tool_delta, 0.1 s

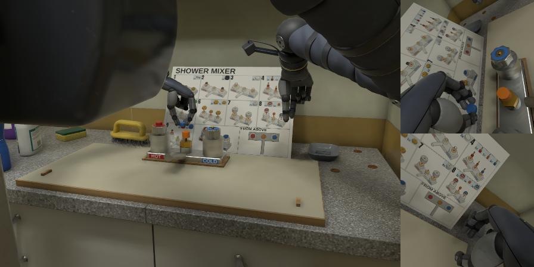R 225 176 839, 0 100 0, 37 0 93, 31, tips 15 24 125, 24 70 125, 6 70 125, -10 40 66, -22 39 59. L -58 218 966, 0 100 1, -97 0 -24, 11, tips 15 -34 125, 24 -61 126, 6 -59 125, -10 -41 57, -21 -40 52. Camera 335, 0 26 97, 100 1 0

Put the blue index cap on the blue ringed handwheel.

R500500500t500500500i500501500m500500500r500500500l500500500 L504497451500500490489t501488496i499506498m500505498r499500500l500500500
